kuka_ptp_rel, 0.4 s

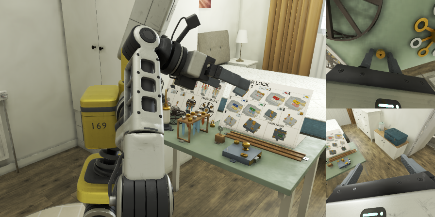R joints 46 87 42 140 -70 101 34, 252 -294 492, 90 13 -42, 24 -95 22, 110. L joints 49 87 -106 28 -37 64 -155, 149 775 15, 0 0 -100, -99 -11 0, 40. Torso joints 358. Base. Camera 65 -882 652, 7 94 -34, 100 -8 0

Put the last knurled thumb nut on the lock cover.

R: PTP_REL {A1 -0.02, A2 0.06, A3 -0.03, A4 0.00, A5 0.00, A6 -0.07, A7 0.01}
L: PTP_REL {A1 -0.78, A2 -0.84, A3 -0.28, A4 -1.38, A5 1.30, A6 0.27, A7 -0.65}
